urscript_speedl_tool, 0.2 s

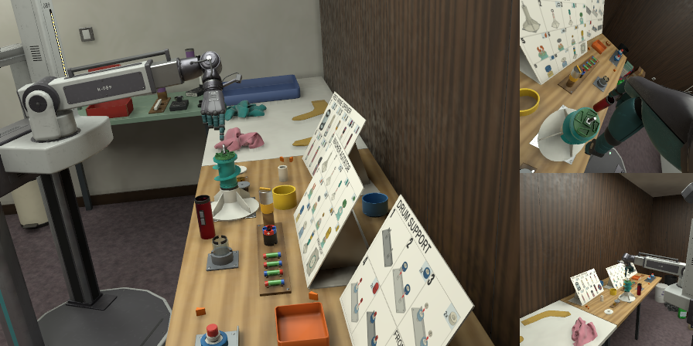R -177 519 1685, -1 100 1, 3 1 -100, 64, tips 15 -9 122, 16 103 119, 6 36 87, -9 31 78, -19 32 70. Base. Camera 1555, -4 37 93, 99 10 0

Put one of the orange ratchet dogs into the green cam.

speedl(in_tool([0.034, -0.057, -0.042, 0.00, 0.00, -0.37]), a=5)
rq_move(115)
set_thumb([0.000, 0.035, -0.005])
set_index([-0.001, -0.033, 0.006])
set_middle([0.000, 0.000, 0.000])
set_ring([0.000, 0.000, 0.000])
set_little([0.000, 0.000, 0.000])
set_base([0.000, 0.000, 0.00])
